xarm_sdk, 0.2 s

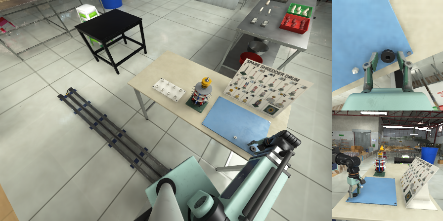R 557 39 18, 0 0 -100, -16 -99 0, 50. Base. Camera -10 226 783, 26 42 -87, 85 -53 0
arm.set_servo_cartesian([556.9, 38.7, 18.3, -180.0, 0.2, -9.3])
arm.set_gripper_position(445)
base.move(0.0, 0.0, 0.0)

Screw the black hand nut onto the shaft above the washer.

arm.set_servo_cartesian([556.8, 38.7, 16.5, -180.0, 0.2, -9.3])
